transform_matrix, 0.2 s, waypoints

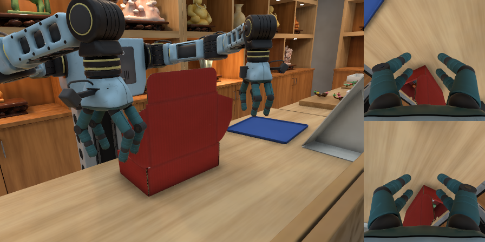R 606 -212 171, -2 1 -100, -86 -51 1, 50, tips 18 -33 131, 19 33 131, -19 33 131, -19 -33 131. L 603 223 170, -1 0 -100, 87 -49 -1, 50, tips 18 33 131, 19 -33 131, -19 -33 131, -19 33 131. Base. Camera 1019 -364 342, -76 58 -28, 61 79 -4
right matrix: 0.509 -0.861 -0.017 0.606 -0.861 -0.509 0.008 -0.212 -0.016 0.011 -1.000 0.171; gripper: 0.050; thumb: 0.018 -0.033 0.131; index: 0.019 0.033 0.131; middle: -0.019 0.033 0.131; ring: -0.019 -0.033 0.131
left matrix: 0.486 0.874 -0.012 0.603 0.874 -0.486 -0.001 0.223 -0.006 -0.010 -1.000 0.170; gripper: 0.050; thumb: 0.018 0.033 0.131; index: 0.019 -0.033 0.131; middle: -0.019 -0.033 0.131; ring: -0.019 0.033 0.131
base: 0.000 0.000 0.000

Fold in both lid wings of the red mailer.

right matrix: 0.508 -0.861 0.000 0.611 -0.861 -0.508 0.002 -0.182 -0.001 -0.001 -1.000 0.172
left matrix: 0.486 0.874 0.002 0.607 0.874 -0.486 0.004 0.193 0.004 0.000 -1.000 0.172; gripper: 0.051; index: 0.019 -0.034 0.131; ring: -0.019 0.034 0.131
